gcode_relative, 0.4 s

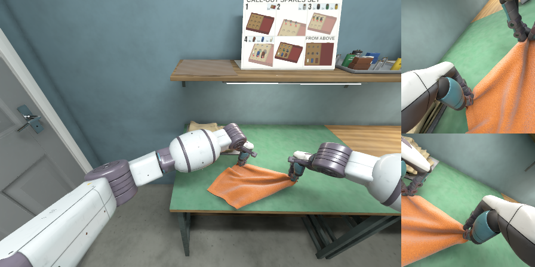R 650 -415 846, -1 0 -100, 93 -36 0, 0, tips 20 45 154, 29 66 156, 5 64 155. L 767 -218 803, -2 2 -100, -75 66 3, 0, tips 21 -46 154, 29 -58 153, 5 -63 155. Base. Head 0 37. Camera 224 0 1403, 80 0 -60, 0 -100 0

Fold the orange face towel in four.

T1 G91 G1 X3.9 Y5.2 Z6.6 A0.1 B-0.5 C0.4 S0.0
T2 G91 G1 X-5.4 Y5.8 Z24.4 A-1.5 B-1.5 C1.9 S0.0
T2 M100 (thumb) 0.3 -6.2 -2.3
T2 M100 (index) -0.5 3.9 -1.7
T2 M100 (middle) 0.0 1.6 -1.4
